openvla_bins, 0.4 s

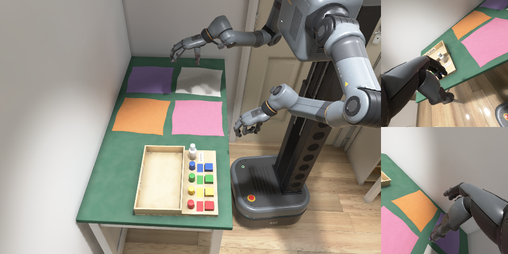R -24 -300 1348, -31 65 70, -94 -10 -32, 96, tips 17 -13 122, 29 106 123, 6 107 125, -18 107 121. L 235 18 1217, 1 70 72, 100 -7 6, 51, tips 17 -13 124, 27 -81 124, 6 -81 125, -13 -40 67. Base. Camera 1051, 0 -69 -72

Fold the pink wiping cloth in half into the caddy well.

166 139 153 119 178 117 255 128 128 128 128 128 128 128 128 128 128 128 128 128 128 128 128 128 128 137 128 128 128 128 128 128 128 128 128 128 128 128 128 128 128
